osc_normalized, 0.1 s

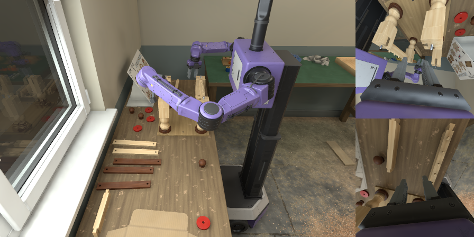R 343 -412 145, 12 0 -99, -92 -37 -11, 41. L 488 82 309, -39 -64 -66, 88 -47 -7, 40. Base. Camera 411 1128 897, 2 -80 -60, -100 -2 0

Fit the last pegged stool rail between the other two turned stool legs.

[-0.088, -0.052, -0.078, 0.014, 0.040, -0.120, 0.13, 0.041, 0.038, 0.012, -0.057, 0.004, -0.016, 0.15, 0.000, 0.000, 0.000]
